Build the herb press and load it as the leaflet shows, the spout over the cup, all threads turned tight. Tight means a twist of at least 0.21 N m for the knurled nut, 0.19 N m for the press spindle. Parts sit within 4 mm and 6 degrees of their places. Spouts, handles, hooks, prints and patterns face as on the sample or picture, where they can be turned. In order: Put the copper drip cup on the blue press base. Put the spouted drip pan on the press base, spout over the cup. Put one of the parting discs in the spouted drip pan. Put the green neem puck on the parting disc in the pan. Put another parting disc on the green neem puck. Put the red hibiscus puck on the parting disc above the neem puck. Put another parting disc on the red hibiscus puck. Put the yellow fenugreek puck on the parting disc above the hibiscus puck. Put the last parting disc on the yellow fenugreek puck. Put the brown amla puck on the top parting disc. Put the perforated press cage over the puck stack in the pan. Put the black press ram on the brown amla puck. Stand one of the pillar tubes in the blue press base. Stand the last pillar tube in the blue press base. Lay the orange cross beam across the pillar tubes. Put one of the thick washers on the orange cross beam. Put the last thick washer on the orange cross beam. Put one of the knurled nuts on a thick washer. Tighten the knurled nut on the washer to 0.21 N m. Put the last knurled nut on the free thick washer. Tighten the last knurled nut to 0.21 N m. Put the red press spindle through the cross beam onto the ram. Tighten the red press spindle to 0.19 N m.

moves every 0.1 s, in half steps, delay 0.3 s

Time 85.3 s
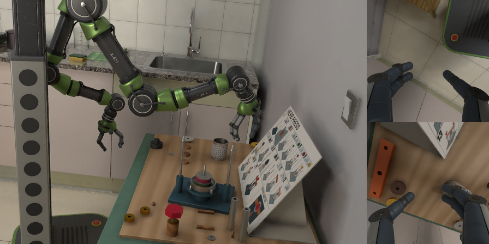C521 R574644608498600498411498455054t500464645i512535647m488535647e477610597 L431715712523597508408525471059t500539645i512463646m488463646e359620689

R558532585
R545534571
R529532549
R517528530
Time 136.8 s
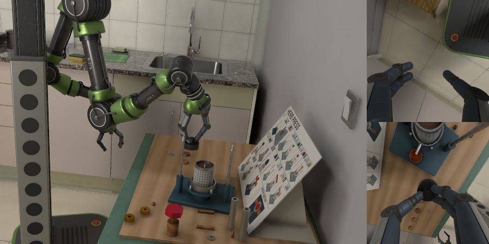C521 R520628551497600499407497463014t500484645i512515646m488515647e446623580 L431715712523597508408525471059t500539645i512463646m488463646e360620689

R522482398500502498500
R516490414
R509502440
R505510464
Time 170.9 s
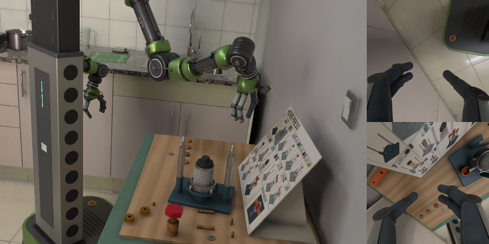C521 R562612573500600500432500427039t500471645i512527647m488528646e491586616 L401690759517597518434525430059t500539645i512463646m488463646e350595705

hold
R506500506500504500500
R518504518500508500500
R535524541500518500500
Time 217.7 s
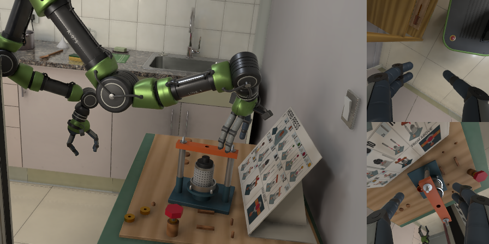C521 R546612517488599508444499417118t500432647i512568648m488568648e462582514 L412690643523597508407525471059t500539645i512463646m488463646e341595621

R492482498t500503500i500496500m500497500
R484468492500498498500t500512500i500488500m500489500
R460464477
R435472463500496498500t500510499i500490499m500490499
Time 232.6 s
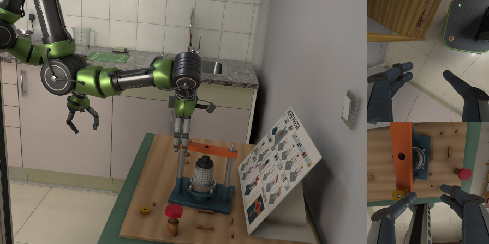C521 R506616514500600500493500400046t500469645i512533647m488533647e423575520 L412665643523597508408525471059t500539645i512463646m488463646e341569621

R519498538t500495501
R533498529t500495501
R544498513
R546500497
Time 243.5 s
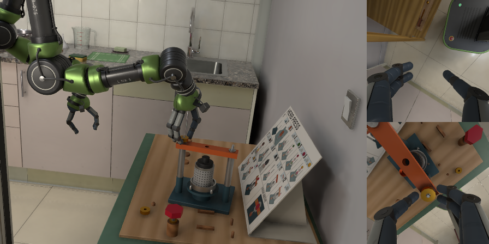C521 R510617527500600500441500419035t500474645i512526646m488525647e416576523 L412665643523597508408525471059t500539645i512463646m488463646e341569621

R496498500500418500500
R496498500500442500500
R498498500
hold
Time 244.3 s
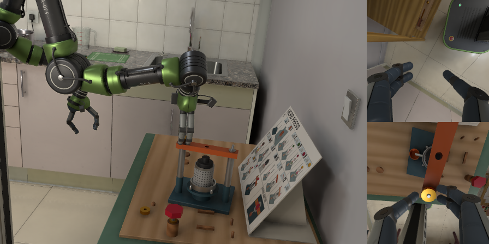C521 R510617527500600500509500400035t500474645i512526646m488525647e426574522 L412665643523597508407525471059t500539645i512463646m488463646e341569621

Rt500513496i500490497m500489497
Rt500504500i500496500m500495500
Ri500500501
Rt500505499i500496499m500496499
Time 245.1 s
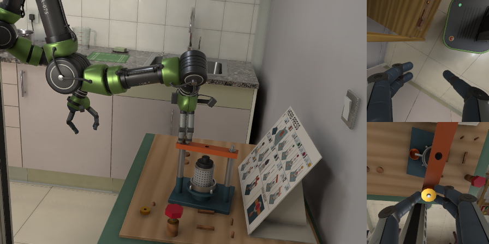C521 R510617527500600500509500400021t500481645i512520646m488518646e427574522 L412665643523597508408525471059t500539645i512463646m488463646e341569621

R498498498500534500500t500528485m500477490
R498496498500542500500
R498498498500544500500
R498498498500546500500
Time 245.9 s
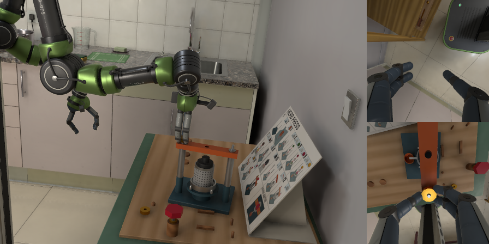C521 R510617527500600500476500403018t500483644i512519646m488516646e421575523 L412665643523597508408525471059t500539645i512463646m488463646e341569621

R498498498500540500500
R498498498500530500500
R498496498500522500500
R498496498500518500500
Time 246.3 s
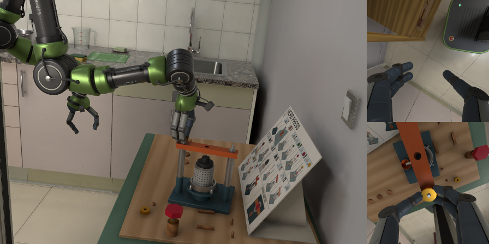C521 R510617527500600500452500412018t500483644i512519646m488517646e417576523 L412665643523597508407524471059t500539645i512463646m488463646e341569621

R498498498500518498500
R498498498500518498500
R498496498500518498500
R498498498500516500500
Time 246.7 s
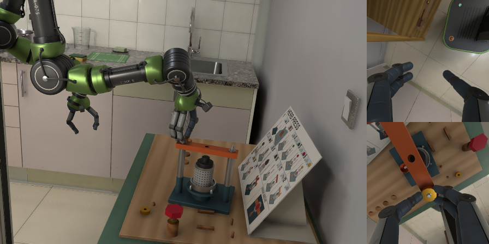C521 R510617527500600500441500419018t500483644i512519646m488517646e415576524 L412665643523597508407524471059t500539645i512463646m488463646e341569621

R498498498500516500500
R498496496502518500500
R498496496502518500500
R498498500500496500500
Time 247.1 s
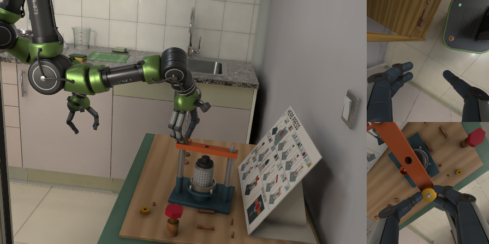C521 R510617527500600500434500425018t500483644i512519646m488517646e414576524 L412665643523597508408525471059t500539645i512463646m488463646e341569621

hold
hold
hold
hold
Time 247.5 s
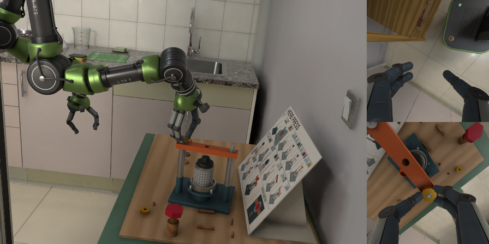C521 R510617528500600500432500427018t500483644i512519646m488517646e414576524 L412665643523597508407524471059t500539645i512463646m488463646e341569621

Rt500516493i500486495m500487495
Rt500502500i500498500m500499500
Rt500499500i500501500m500501500
Rt500498500i500502500m500502500
Rt500497500i500503500m500503500
Rt500495500i500505500m500506500
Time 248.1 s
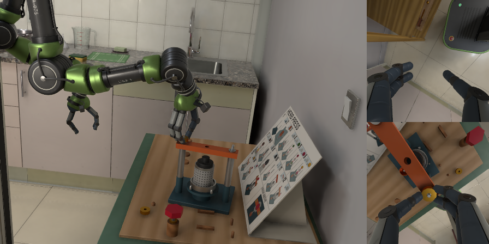C521 R510617527500600500433500425020t500481644i512520646m488518646e414576524 L412665643523597508407525471059t500539645i512463646m488463646e341569621

Rt500493501i500505500m500506500
Rt500495501
Rm500503500
hold
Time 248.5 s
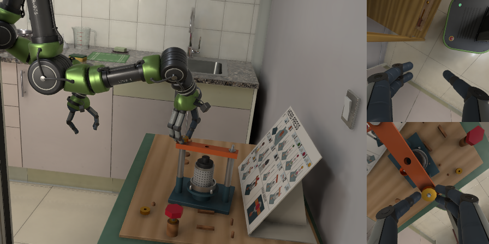C521 R510617527500600500433500426031t500476644i512525646m488523646e414576524 L412665643523597508407525471059t500539645i512463646m488463646e341569621

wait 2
R498484500t500499500
R494472500500498500500t500500501
R474472501500494500500t500504500i500497500m500498500
R448490503500488500500t500501500i500500501m500501500
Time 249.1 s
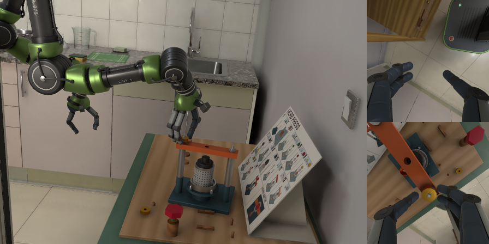C521 R510617527500600500433500426036t500473645i512526646m488526646e414576524 L412665643523597508407525471059t500539645i512463646m488463646e341569621

R418520494500476500500i500499500m500499500
R402546480498466500500
R405568460498458502500
R423582442498456502500
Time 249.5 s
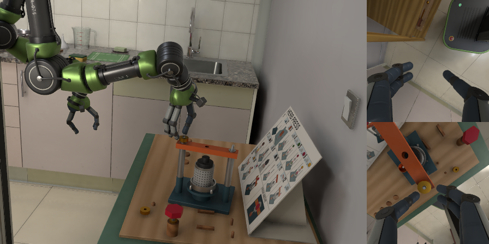C521 R503614527500600500438500421034t500474645i512526647m488526646e408577524 L412665643523597508407524471059t500539645i512463646m488463646e341569621

R445592429500454502500
R464598421500454500500
R478600420498454500500
R486600422498456500500
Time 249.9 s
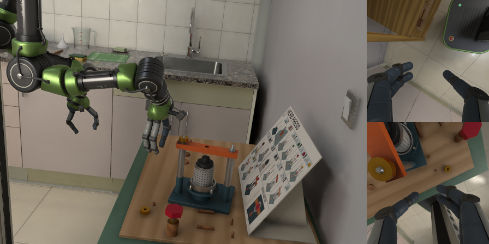C521 R489628518500600499461499408034t500474645i512525646m488525646e399577526 L412665643523597508408525471059t500539645i512463646m488463646e341569621

R491592432498464500500
R493582444498472500500
R497564462498480500500
R497546476498488500500
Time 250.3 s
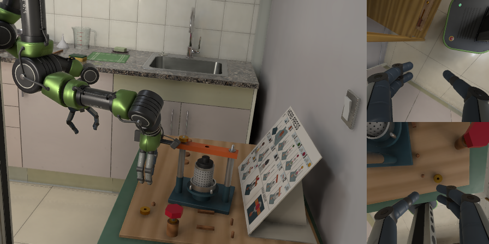C521 R486645505500600499486499401034t500474645i512525646m488525646e406577524 L412665643523597508408525471059t500539645i512463646m488463646e341569621

R500524488498494500500
R498510496
hold
hold
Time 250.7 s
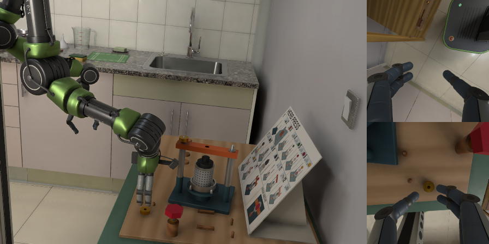C521 R486655499500600498495498400034t500474645i512525646m488525646e411576521 L412665643523597508408525471059t500539645i512463646m488463646e341569621

R498506502
R500516502
R500530502
R500536500
R498534500
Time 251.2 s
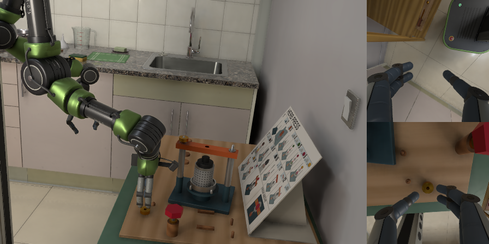C521 R486656499500600498495498400034t500474645i512525646m488525646e411576521 L412665643523597508408525471059t500539645i512463646m488463646e341569621

R498526500
R498514502
hold
hold
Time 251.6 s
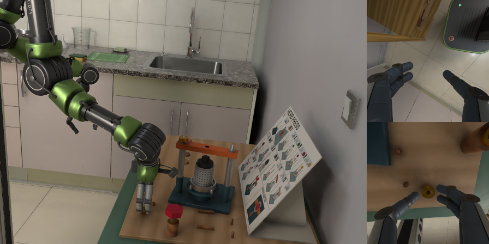C521 R486662499500600498495498400034t500474645i512525646m488525646e413576520 L412665643523597508408525471059t500539645i512463646m488463646e341569621

Rt500504500i500496500m500497500
Rt500505500i500495500m500496500
R498500500m500496500
Rt500505500i500495500m500496500
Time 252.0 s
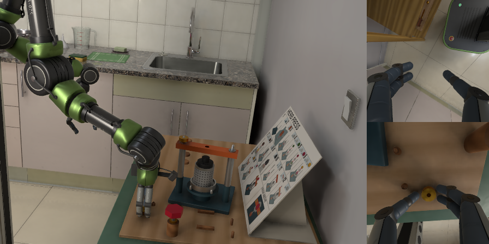C521 R486663499500600498495498400033t500474645i512524646m488525646e413576520 L412665643523597508408525471059t500539645i512463646m488463646e341569621

Rt500505500i500495500m500496500
Rt500502500i500501500m500496500
Rt500499500i500501500m500496501
Rt500501499i500499499m500501500
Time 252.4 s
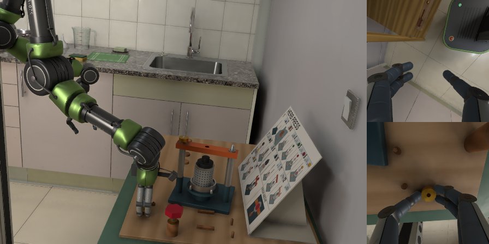C521 R486663499500600498495498400023t500480646i512520647m488520646e413576520 L412665643523597508408525471059t500539645i512463646m488463646e341569621

Rt500505498i500495499m500499499
Rt500508498i500494499m500498499
Rt500506499i500495499m500497499
Ri500495499m500496499
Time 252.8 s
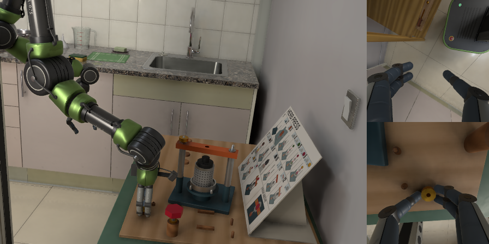C521 R486663499500600498495498400023t500480645i512520647m488519647e413576520 L412665643523597508408525471059t500539645i512463646m488463646e341569621

Ri500494499
Rt500505498i500494498
Rt500506498
hold
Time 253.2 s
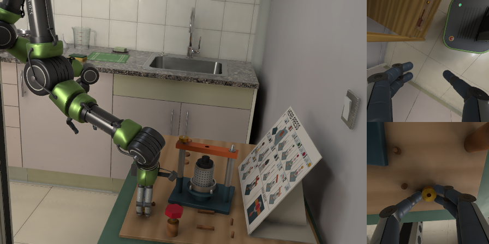C521 R486663499500600498495498400021t500481646i512520647m488518646e413576520 L412665643523597508408525471059t500539645i512463646m488463646e341569621

R500496500
R500482500i500494498
R504464500
R520438502500498502500m500496499
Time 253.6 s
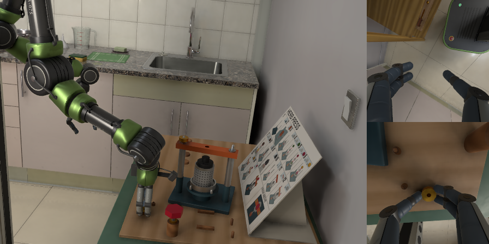C521 R486663499500600498495498400021t500481645i512520647m488518646e413576520 L412665643523597508408525471059t500539645i512463646m488463646e341569621

R538420503500496502500
R560408505500492500500t500507497i500493498m500495498
R572404506500492500500
R582404508500492500500t500507498
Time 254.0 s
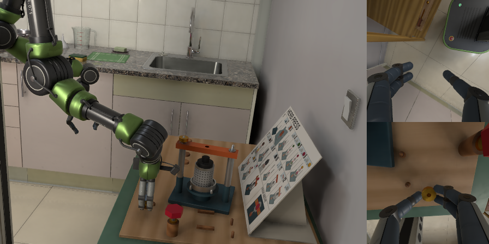C521 R489654500500600498496498400021t500481645i512520647m488518646e414576520 L412665643523597508408525471059t500539645i512463646m488463646e341569621

R586406510500492500500
R588410514500492500500
R588412516500490500500
R590414520500490500500
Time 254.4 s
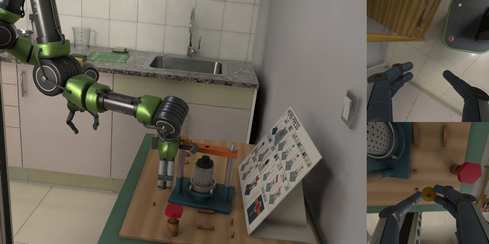C521 R502638501500600497501497400021t500481645i512520647m488518646e423575517 L412665643523597508407525471059t500539645i512463646m488463646e341569621

R592418524500490500500
R593422530500490500500
R595426536500490498500
R593434542502488498500
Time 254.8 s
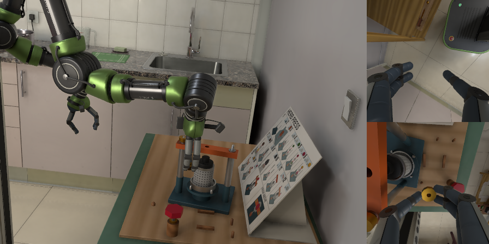C521 R518623504500600497507497400021t500481645i512520647m488518646e438570514 L412665643523597508407525471059t500539645i512463646m488463646e341569621

R589444546502488498500
R579460548500488500500
R565476545500490500500
R545494535500492500500
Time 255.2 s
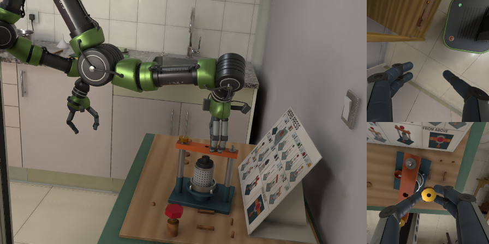C521 R535612511500600498514498401021t500481645i512520647m488518646e453562514 L412665643523597508407525471059t500539645i512463646m488463646e341569621

R528508523
R512510510500498498500
hold
hold
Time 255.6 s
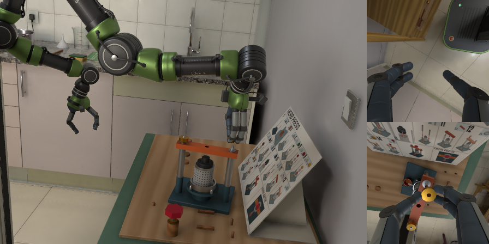C521 R545610518500600497519498402021t500481645i512520647m488518646e463555516 L412665643523597508407524471059t500539645i512463646m488463646e341569621

hold
hold
hold
R496500502500500496500
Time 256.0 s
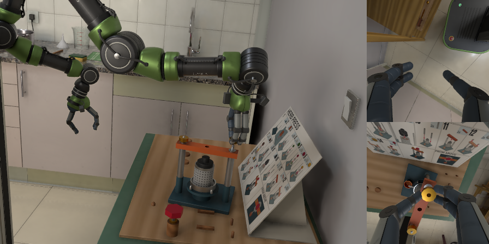C521 R546611518500600497519497402021t500481645i512520647m488518646e463555516 L412665643523597508408525471059t500539645i512463646m488463646e341569621

R496502502500500494500
R496506502
R496508502
R496510502
R498512502
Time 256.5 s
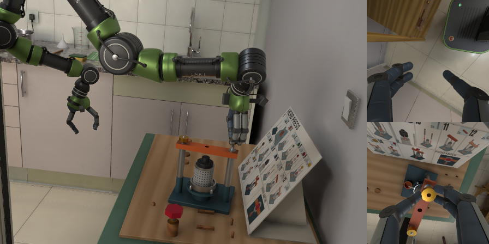C521 R546611518503600498519497402021t500481645i512520647m488518646e462556516 L412665643523597508407525471059t500539645i512463646m488463646e341569621

R498512500
R498512500
R496510500
R496510502
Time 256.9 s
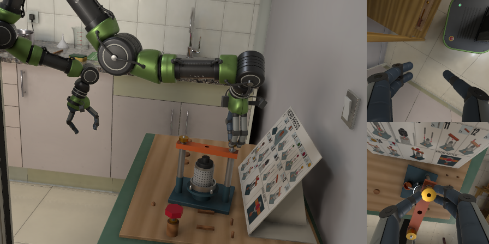C521 R546614518503600498519497402021t500481645i512520647m488518646e462556516 L412665643523597508407525471059t500539645i512463646m488463646e341569621

hold
hold
R498498500
hold
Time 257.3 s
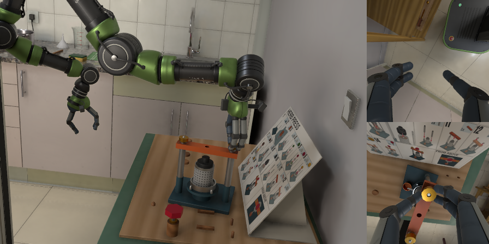C521 R546616518503600498519497402020t500481645i512520647m488518646e462556516 L412665643523597508408525471059t500539645i512463646m488463646e341569621

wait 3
R496498502
Rt500504499i500495499m500498500
Rt500501500i500499500m500499500
R498498500t500499500i500501500m500501500
Rt500497500i500503500m500503500
R498498498t500496500i500504500m500504500
R498498496502500500500t500492500i500507500m500507500
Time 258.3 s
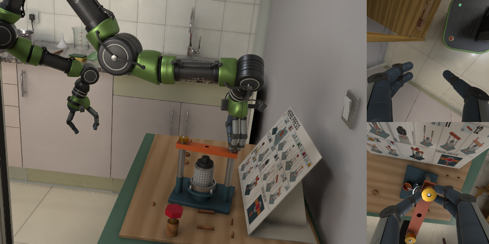C521 R546615518503600498519497402022t500481646i512521647m488519646e462556516 L412665643523597508407525471059t500539645i512463646m488463646e341569621

R500498492502500502500t500487500i500510500m500511500
R500498490m500510500
R502496490502500502500
R500496490504500502500
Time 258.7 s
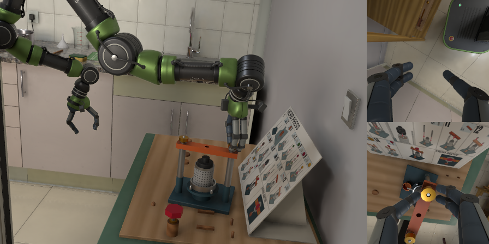C521 R546616518502600498519498402037t500472646i512527647m488526646e462556515 L412665643523597508407525471059t500539645i512463646m488463646e341569621

R508496488
R520498484502500502500m500501500
R532498479
R535498471
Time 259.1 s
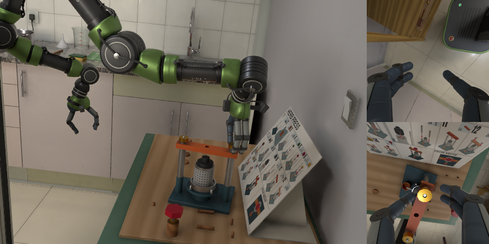C521 R547615516501600500519500402050t500466646i512533647m488532646e464554514 L412665643523597508407525471059t500539645i512463646m488463646e341569621

R525498465
R509498458t500503499
R489498458
R471498463t500504499
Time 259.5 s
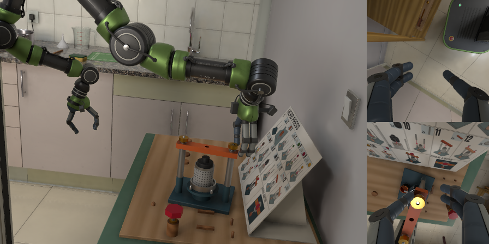C521 R552615512500600500519500402052t500463646i512533647m488533646e470548512 L412665643523597508408525471059t500539645i512463646m488463646e341569621

R457498475t500503500
R448500491
R452498509t500499501
R459498527t500497501
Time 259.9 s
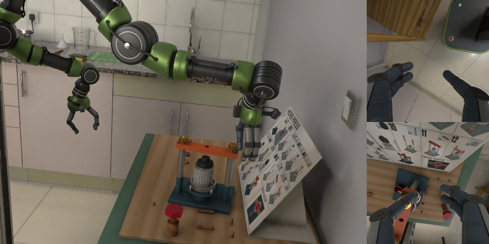C521 R550615505501600501519500402047t500468645i512533647m488533646e469548508 L412665643523597508407525471059t500539645i512463646m488463646e341569621

R475498537
R489500546t500497500
R507500544t500496500
R523498538
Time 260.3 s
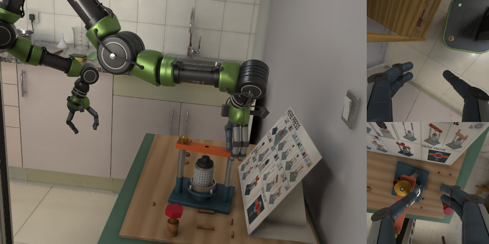C521 R543615507501600500519500402047t500469645i512533647m488533646e462555511 L412665643523597508408525471059t500539645i512463646m488463646e341569621

R535498527t500496500
R544498511
R542498493t500500501
R536496477
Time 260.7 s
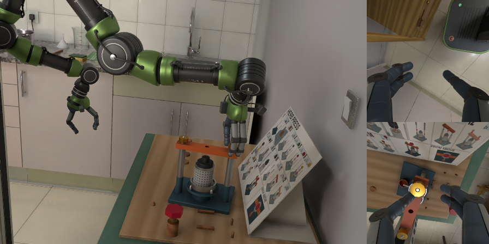C521 R545616514500600500520500402051t500464645i512533647m488533646e464554513 L412665643523597508408525471059t500539645i512463646m488463646e341569621

R521498466t500502500
R505498458
R489498460t500504499
R473498463
